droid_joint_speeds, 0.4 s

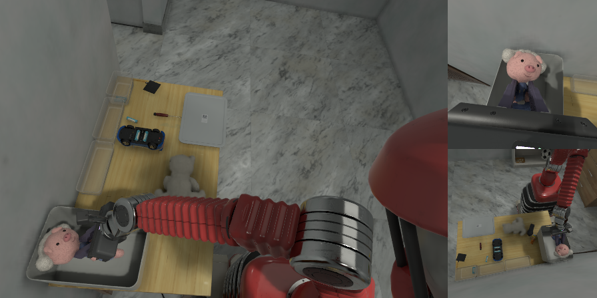R joints -74 25 106 48 24 123, 132 673 194, -15 58 -80, 99 4 -15, 31. Camera -35 414 1043, 53 -11 -84, 4 -99 16

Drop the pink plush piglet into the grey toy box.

[-0.04, 0.34, 0.02, 0.53, -0.25, -0.48, 0.79]
